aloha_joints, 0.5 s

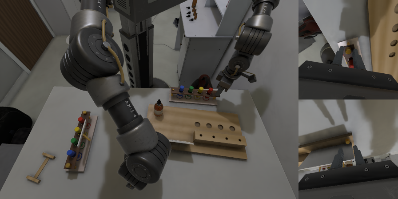R joints 85 36 -132 48 -67 52 -29, 509 -442 96, -33 37 -87, -75 -66 1, 30. L joints 85 -3 -115 70 -64 3 -2, 540 22 81, 0 0 -100, 23 -97 0, 27. Torso joints 788. Base. Camera 636 -520 666, -42 34 -84, 65 76 -1
[1.476, -0.049, -2.013, 1.216, -1.125, 0.056, -0.037, 0.25, 1.483, 0.636, -2.305, 0.838, -1.167, 0.910, -0.513, 0.27, 0.788, 0.000, 0.000, 0.000]

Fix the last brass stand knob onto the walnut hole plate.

[1.583, -0.091, -2.006, 1.042, -1.192, 0.224, -0.162, 0.25, 1.400, 0.659, -2.206, 0.893, -1.112, 0.805, -0.454, 0.27, 0.788, 0.000, 0.000, 0.000]
